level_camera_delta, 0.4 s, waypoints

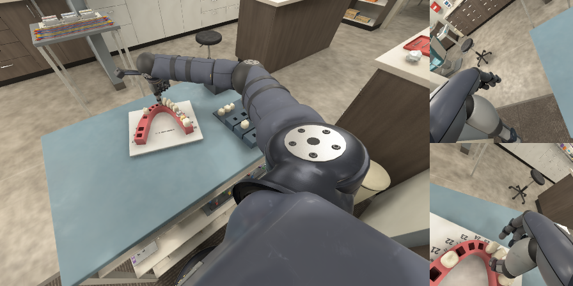R -239 471 622, 0 100 0, -18 0 98, 23, tips 15 21 124, 15 73 125, 6 43 74, -10 40 65, -22 39 59. L -470 252 -9, 0 100 0, 78 0 -62, 96, tips 15 12 123, 21 -106 124, 4 -106 125, -13 -107 122, -28 -104 102. Base. Head -52 52. Camera 562, 0 79 62, 100 0 0

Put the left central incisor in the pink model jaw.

R557469487500491500500t500500500i500499500m500500500r500500501l500500500 L500500500 B500500500
